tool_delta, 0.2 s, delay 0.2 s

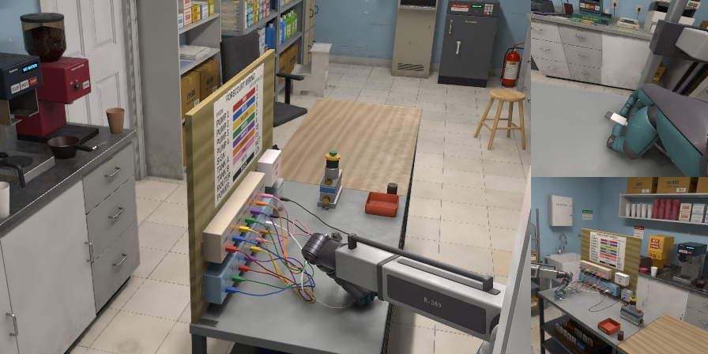R 304 1029 1534, 21 88 42, 87 2 -49, 3, tips 18 31 103, 18 63 104, 6 36 85, -9 31 77, -18 32 69. Base. Camera 1028, 1 40 92, 100 -2 0

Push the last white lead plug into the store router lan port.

R497500505500500500497t500503501i501496500m500501502r500500501l501500502 B500500500
